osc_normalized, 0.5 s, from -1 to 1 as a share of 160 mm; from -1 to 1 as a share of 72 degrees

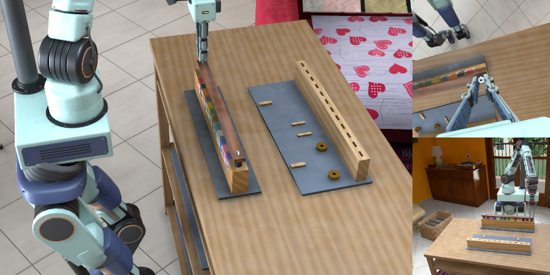R 398 242 156, 0 0 -100, 1 100 0, 15. Base. Camera 57 -1341 1169, 17 76 -63, 97 -22 -1

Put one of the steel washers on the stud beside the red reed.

[-0.003, 0.001, -0.016, 0.000, 0.000, 0.000, 0.84, 0.000, 0.000, 0.000]
